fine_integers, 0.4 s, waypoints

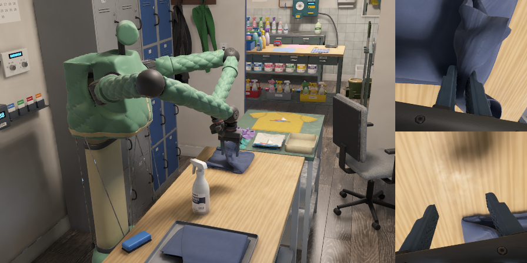R 727 -174 1032, 0 0 -100, -100 2 0, 64. L 636 75 981, 33 -1 -94, 94 -1 33, 13. Base. Camera 1237 -2026 1861, -32 88 -35, 94 33 -3
72740,-17440,103170,22024,-22393,-10,6429,63556,7472,98142,20524,20221,3405,1264,0,0,0

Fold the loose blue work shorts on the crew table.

72754,-17443,103153,22035,-22402,-24,6429,58979,7570,95399,20050,19746,4149,747,2,6,2
